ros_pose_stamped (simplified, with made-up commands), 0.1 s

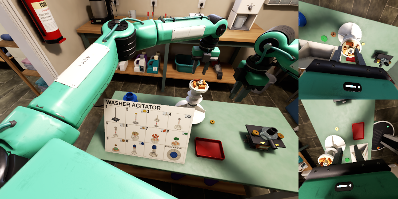R 598 -148 341, 0 0 -100, -96 -27 0, 37. L 732 13 323, -1 0 -100, 28 -96 0, 41. Base. Camera 131 29 701, 63 27 -73, 39 -92 0
right_pose: {position: {x: 0.5981, y: -0.1482, z: 0.3413}, orientation: {x: 0.797, y: -0.604, z: 0.000, w: 0.001}}
right_gripper: {position: 0.0374}
left_pose: {position: {x: 0.7319, y: 0.0133, z: 0.3227}, orientation: {x: -0.990, y: -0.142, z: 0.003, w: 0.001}}
left_gripper: {position: 0.0412}
base: {forward: 0.0000, left: 0.0000, turn_left: 0.000}

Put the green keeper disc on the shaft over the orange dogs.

right_pose: {position: {x: 0.5666, y: -0.1490, z: 0.3413}, orientation: {x: 0.797, y: -0.604, z: 0.000, w: 0.001}}
left_pose: {position: {x: 0.7000, y: 0.0470, z: 0.3157}, orientation: {x: -0.977, y: -0.215, z: 0.003, w: 0.001}}
left_gripper: {position: 0.0764}
base: {forward: 0.0001, left: -0.0001, turn_left: 0.000}
